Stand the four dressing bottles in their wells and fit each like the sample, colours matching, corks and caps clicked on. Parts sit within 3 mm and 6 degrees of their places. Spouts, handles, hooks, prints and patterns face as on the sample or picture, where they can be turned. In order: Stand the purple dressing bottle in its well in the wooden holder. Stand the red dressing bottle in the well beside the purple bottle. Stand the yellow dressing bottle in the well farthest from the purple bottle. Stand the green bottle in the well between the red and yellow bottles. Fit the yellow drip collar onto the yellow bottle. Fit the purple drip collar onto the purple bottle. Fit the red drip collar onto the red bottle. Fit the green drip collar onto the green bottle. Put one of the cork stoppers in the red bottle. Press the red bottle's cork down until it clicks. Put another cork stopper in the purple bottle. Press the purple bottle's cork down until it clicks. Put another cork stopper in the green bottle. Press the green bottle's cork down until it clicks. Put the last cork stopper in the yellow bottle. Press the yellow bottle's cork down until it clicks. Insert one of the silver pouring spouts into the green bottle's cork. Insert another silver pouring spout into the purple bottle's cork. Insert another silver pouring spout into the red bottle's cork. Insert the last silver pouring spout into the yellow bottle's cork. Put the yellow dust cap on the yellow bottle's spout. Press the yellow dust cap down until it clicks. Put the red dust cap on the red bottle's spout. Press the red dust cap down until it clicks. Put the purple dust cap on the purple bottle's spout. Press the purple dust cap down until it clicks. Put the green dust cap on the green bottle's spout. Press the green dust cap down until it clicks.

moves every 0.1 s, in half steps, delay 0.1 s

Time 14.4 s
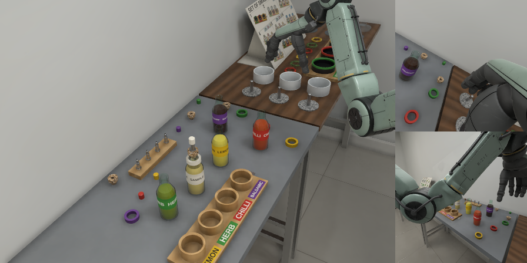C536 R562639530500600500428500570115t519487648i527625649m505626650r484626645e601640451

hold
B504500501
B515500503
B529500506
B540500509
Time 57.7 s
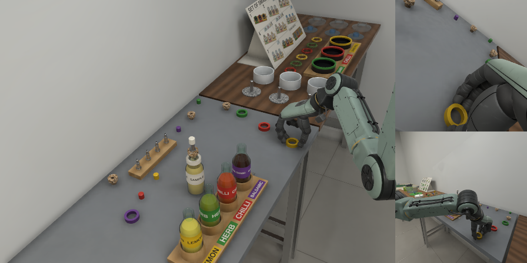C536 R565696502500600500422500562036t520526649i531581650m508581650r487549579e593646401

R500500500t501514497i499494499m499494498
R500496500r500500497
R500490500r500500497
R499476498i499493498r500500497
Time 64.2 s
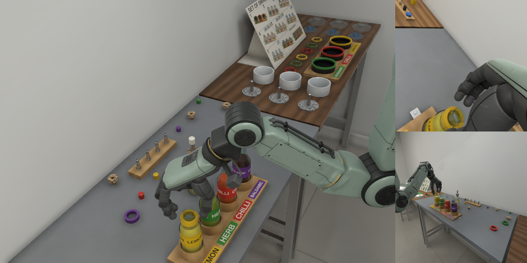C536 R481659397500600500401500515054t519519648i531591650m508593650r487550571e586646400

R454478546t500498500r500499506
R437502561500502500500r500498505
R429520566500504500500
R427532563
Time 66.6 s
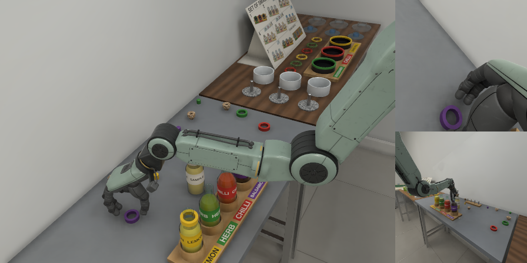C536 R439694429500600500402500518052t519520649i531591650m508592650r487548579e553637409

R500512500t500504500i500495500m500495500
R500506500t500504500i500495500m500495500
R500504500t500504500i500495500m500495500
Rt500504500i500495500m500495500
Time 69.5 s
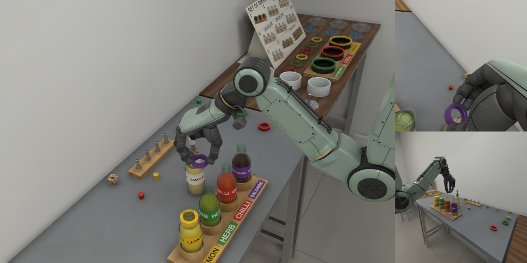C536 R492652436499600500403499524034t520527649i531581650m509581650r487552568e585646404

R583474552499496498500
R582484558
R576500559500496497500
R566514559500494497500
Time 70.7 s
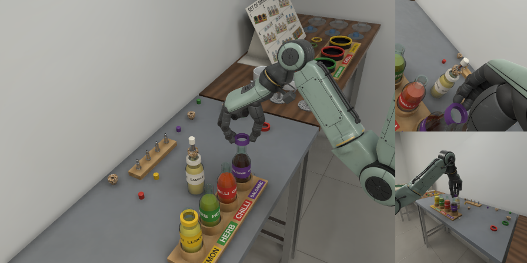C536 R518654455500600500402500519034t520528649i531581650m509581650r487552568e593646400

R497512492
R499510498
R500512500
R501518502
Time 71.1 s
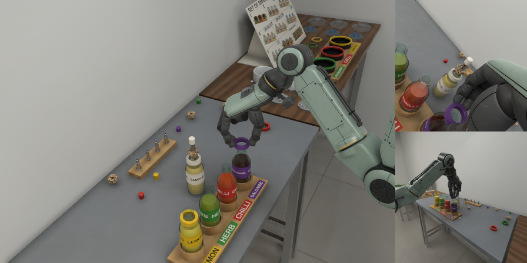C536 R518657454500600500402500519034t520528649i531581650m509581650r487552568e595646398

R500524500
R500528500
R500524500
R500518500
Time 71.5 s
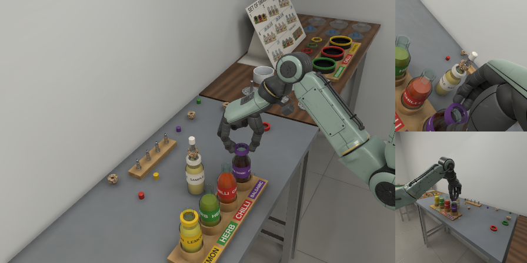C536 R518662454500600500402500519034t520528649i531581650m509581650r487552568e597646396

R500514500
R500510500
hold
hold
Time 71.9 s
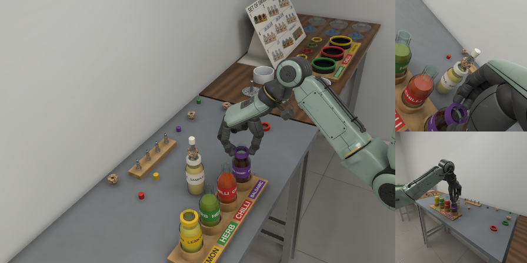C536 R518664454500600500402500519034t520528649i531581650m509581650r487552568e598646395

R500502500500498500500t500507499i500496499m500497499
Rt501500500i500500501m500499500
Rt500499500i500501500m500501500
hold
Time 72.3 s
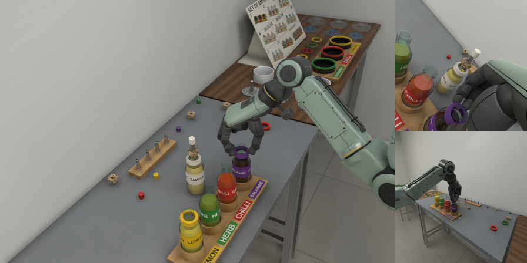C536 R518664454500600500402500518036t520526649i531581651m509581650r487552568e598646395

Rt500499500i500501499m500501500
Ri500502500m500501500
R500498500i500501500
R500486500t500496500i500504500m500505500
R500470500t500494500i500509500m500509500r500498505
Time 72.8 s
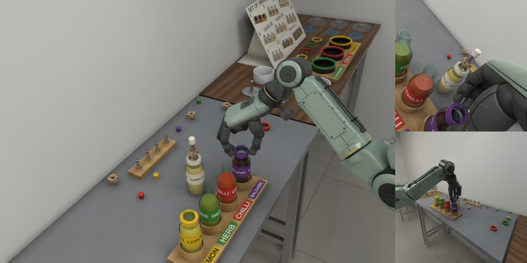C536 R518664454500600500402500518039t519525649i531583650m509583650r487552568e598646395

R501460502t500491500i500511500m500511500r500499506
R503458508500502500500t500490500i500511500m500511500r500499506
R512466531500504500500t500493500i500508500r500499506
R522476556500506500500t500497500r500498505
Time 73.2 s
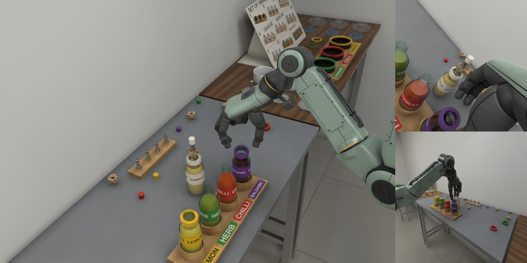C536 R518656455499600500402499519059t519516649i531594650m509595650r487550573e595646398

R529488577499510498500r500498504
R536502590499512498500
R537512591500514500500r500500502
R535520592502514499500
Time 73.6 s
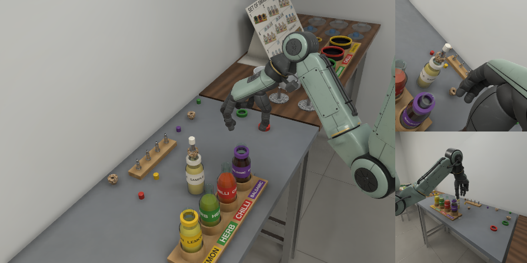C536 R525654473500600499404500527066t519513649i531599650m509598650r487548579e589646409

R533528589502514499500
R533534586502516499500
R533540586502516499500
R532544585502514499500
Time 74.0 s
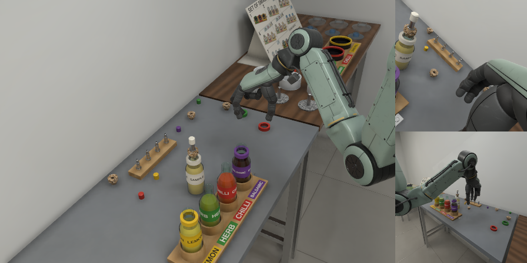C536 R532659490499600499407500536066t519513649i531599650m509598650r487548580e588645415

R531548583503514498500
R530552581504514499500
R528556578503514500500
R528558575502514499500
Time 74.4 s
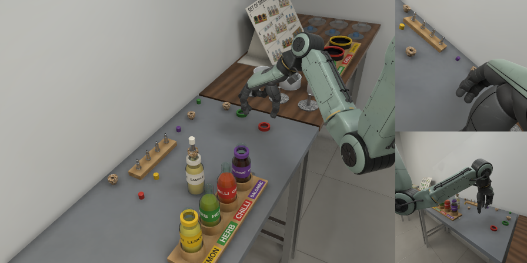C536 R539670509500600499411500546066t519513649i531599650m509598650r487548580e588644422

R526560572502512499500
R523562564503508500500
R516554547503506500500
R509538530
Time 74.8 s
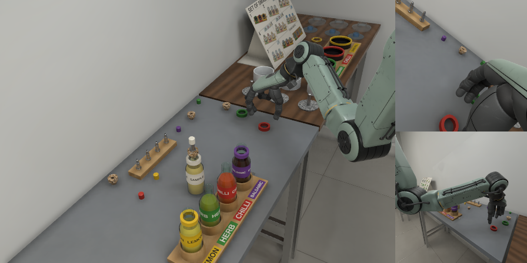C536 R545683525499600499415500553066t519513649i531599650m509598650r487548580e588641430

R505522514503502498500
hold
hold
hold
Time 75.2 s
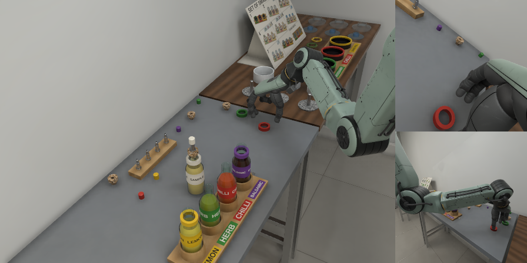C536 R547688529500600500416500555066t519513649i531599650m509598650r487548580e588641432

hold
hold
R497510495t500503500i500497500m500497500
R494520492t500505500i500495500m500495500
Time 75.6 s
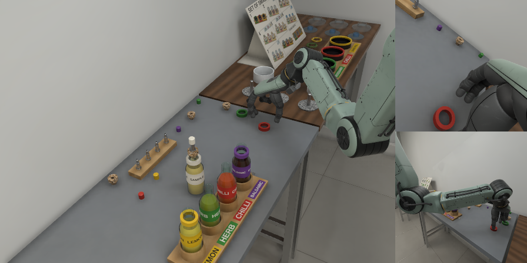C536 R547689529500600500416500555066t519513649i531599650m509598650r487548580e588641432

R494526492m500495500
R497526492t500504500i500495500m500495500
R498522494t500504500i500494500m500495500
R499518498t500504500i500494500m500495500
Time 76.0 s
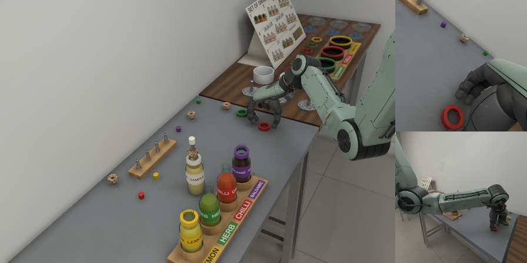C536 R546695527500600500416500555053t519519649i531592650m509591650r487548580e588641430

R500512500t500504500i500494500m500495500
R500506500t500504500i500494500m500495500
Rt500505500i500494500m500495500
Rt500505500i500493500m500495500
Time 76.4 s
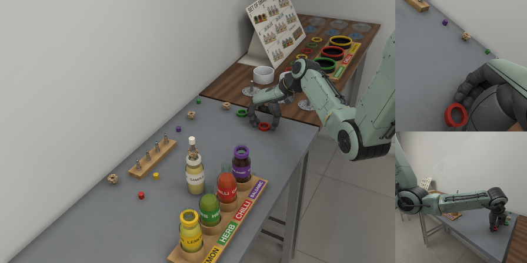C536 R545696527500600500416500555043t519523649i531585650m509585650r487548580e588641430

Rt500505500i500493500m500495500
Rt500506500i500493500m500495500
Rt500501500i499498500m500498500
Rt500506499i499496499m500498499r500500499
Rt501512497i499494498m499496498r500500496
Rt501516497i499492498m499494498
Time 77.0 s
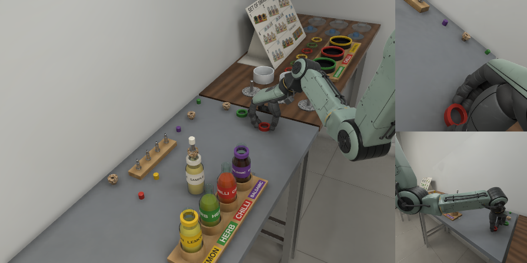C536 R545696527500600500416500555035t519526649i531580651m509580650r487548580e588641430

Rr500500496
R500498500t501514497i499492498m500494498r500500497
R499490498r500500497
R494476495r500500497
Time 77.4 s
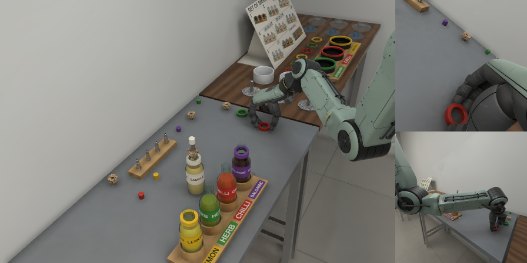C536 R546696527500600500416500555034t519527649i531580651m508580650r487549575e588641430

R487462485500498500500r500501497
R476446466500494500500
R465434446500492500500r500501497
R457430435500490500500
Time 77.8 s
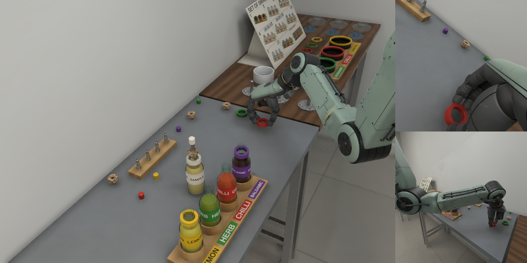C536 R543688523500600500415500553034t519527649i531580651m508580650r487549571e588642427

R454432427498488501500r500501497
R453436423498488501500
R455440422498486501500
R456444419497484500500r500501499
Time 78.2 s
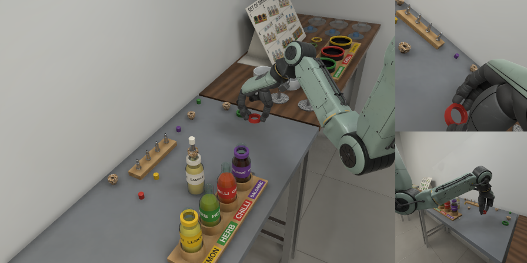C536 R533673508500600501411499546034t519527649i531580651m508580650r487550568e587644420

R456446416497482500500
R459450414497482500500
R460452411498482501500
R460456408498482501500
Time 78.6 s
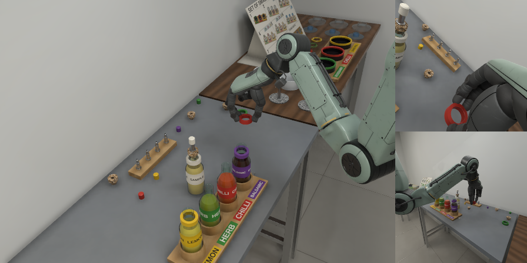C536 R522659487500600501406500533034t519527649i531580651m508580650r487551567e586645414

R461460405497482500500
R461464405497482500500
R464470403498482501500
R466478399498482501500
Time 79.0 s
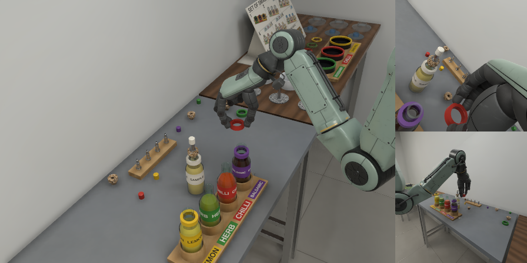C536 R514651466500600501402500520034t519527649i531580651m508580650r487551567e586645409

R468486398497482502500
R472498397496484501500
R475512405497486500500
R483524434498488501500
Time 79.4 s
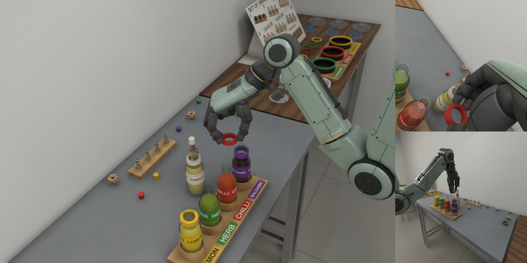C536 R508649443500600501400500508034t519527649i531580651m508580650r487551567e590646403

R492530464498492501500
R497522485
hold
R500502500
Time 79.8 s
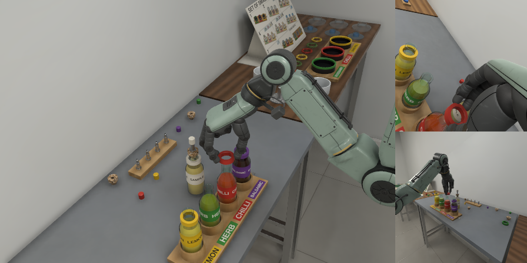C536 R506653436500600501400500503034t519527649i531580651m508580650r487551567e593646400

hold
hold
R499506496
R498512490
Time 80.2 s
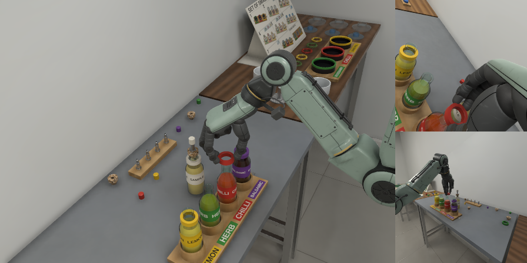C536 R506654436500600500400500503034t519527649i531580651m508580650r487551567e594646400

R499512491
R500510497
R500512500
R498516501
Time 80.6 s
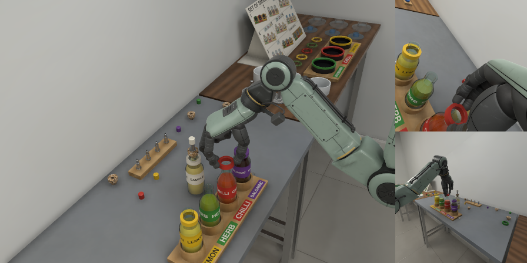C536 R506656435500600500400500503034t519527649i531580651m508580650r487551567e595646399

R500524500
R500528500
R500524500
R500518500
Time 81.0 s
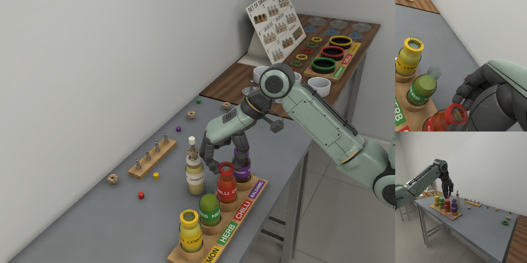C536 R505662435500600500400500503034t519527649i531580651m508580650r487551567e598646397

R500514500
R500510500
hold
hold
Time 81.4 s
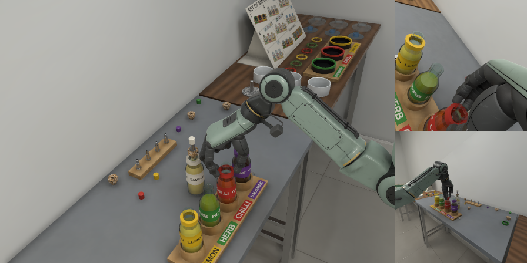C536 R506664435500600500400500503034t519527649i531579650m508580650r487551567e599646396

hold
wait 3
R502502499t501507499i499496499m500497499
Rt500499500i500499500m500499500
R500500500i500501500m500501500
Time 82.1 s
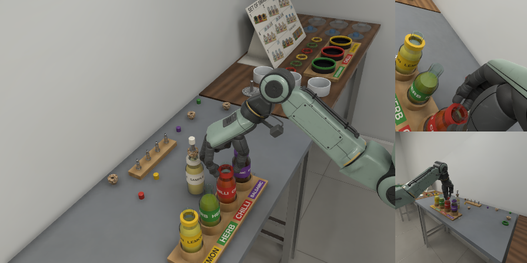C536 R505664435500600500400500503034t519527649i531580651m508580650r487551567e599646396

hold
Rt501500500i500501500m500501500
Rt500499500i500501500m500501500
Rt500499500i500502500m500501500
R502490499t500497500i500504500m500504500
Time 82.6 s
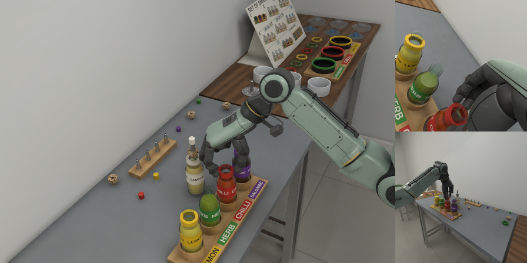C536 R505664435500600500400500503038t519524649i531582651m508582650r487551567e599646396

R502472499t500494500i500508500m500508500r500498505
R501456504500502500500t500492500i500511499m500510500r500499506
R504446512500506500500t500490500i499512499m500511500r500499508
R510450535500512500500i499509500m500509500r500499507
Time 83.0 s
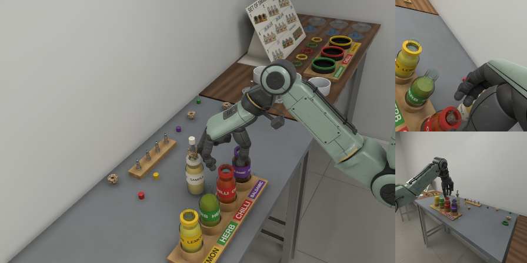C536 R506655436500600500400500505058t519516649i531594650m508593650r487550573e595646399

R519464562500518500500r500499506
R525480585500524500500t501500500i500502500r500499504
R527496598499528498500
R527508601499532498500
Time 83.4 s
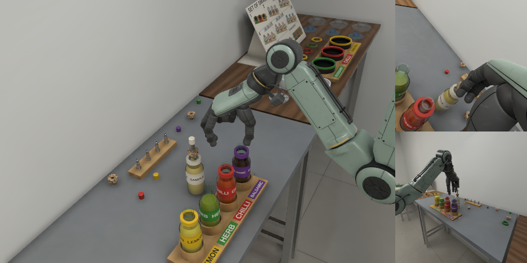C536 R510650450499600500402499520067t519513649i531599650m508599650r487549579e591646402

R527514601502534499500
R524520598502534499500
R522522594502536499500
R521524593502536499500
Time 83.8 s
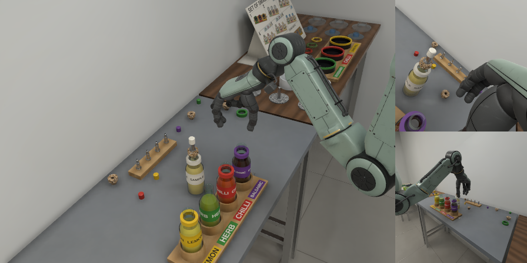C536 R516653472499600499410500544066t520513649i531599650m508599650r487548580e588646407

R520526591503536500500
R519528589504536499500
R519532587503536498500
R517532588502536499500
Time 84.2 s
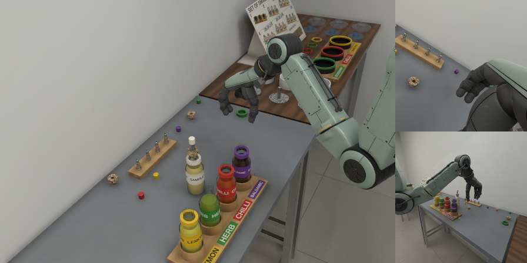C536 R521659492500600499426500567066t520513649i531599650m508599650r487548580e586645412

R517534588503538500500
R516536589503538500500
R516540589502536499500
R514542590502536499500
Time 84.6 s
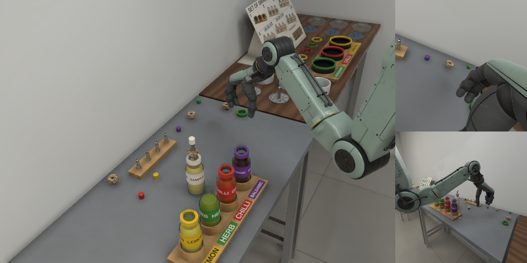C536 R525668514500600499450501587066t520513649i531599650m508599650r487548580e582643421

R514544593503534500500
R514546593504534499500
R512548591503532498500
R510550588503530500500
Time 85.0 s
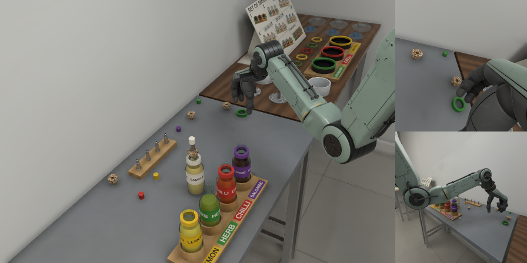C536 R528677532500600499471501596066t520513649i531599650m508599650r487548580e579641429

R509550586503526500500
R508544570503520500500
R503534547503512500500
R500522524503506498500
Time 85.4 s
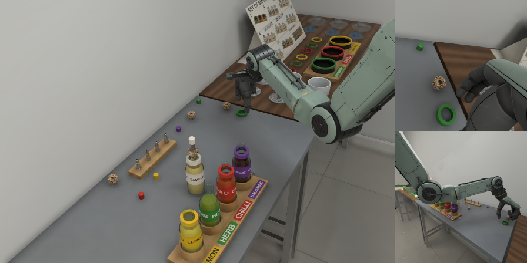C536 R530687550499600499489501599066t520513649i531599650m508599650r487548580e574635443

hold
hold
R499502498501500502500
hold
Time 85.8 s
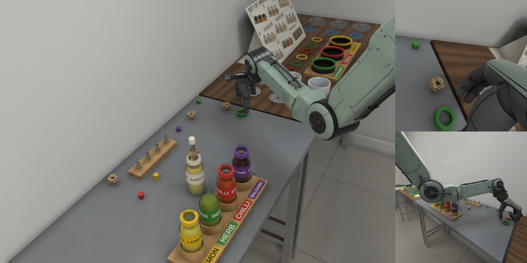C536 R530688551500600500490500600066t520513649i531599650m508599650r487548580e573634444

Rt500501500m500499500
R496504498t500504500i500496500m500496500
R491514497t500505500i500495500m500495500
R489522498t500505500i500495500m500495500
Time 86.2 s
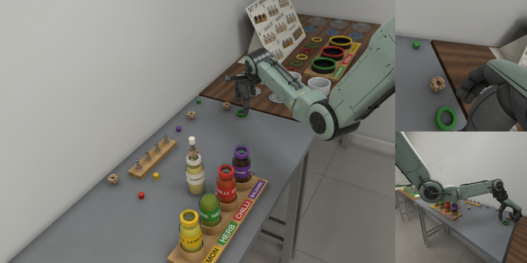C536 R529690551500600500490500600060t520516649i531596650m508595650r487548580e573634443

R492526499t500504500i500495500m500495500
R494524499t500504500i500495500m500495500
R497520500t500504500i500495500m500495500
R500514500t500504500i500495500m500495500
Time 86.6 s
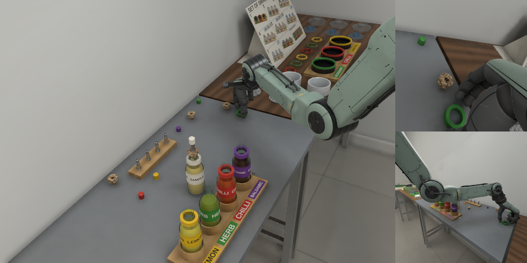C536 R528695551500600500490500600050t520521649i531590650m508590650r487548580e573634444

R502508499t499504500i500495500m500495500
R502504499t499504500i500495500m500495500
R500502500t500504500i500495500m500495500
Rt500505500i500495500m500495500
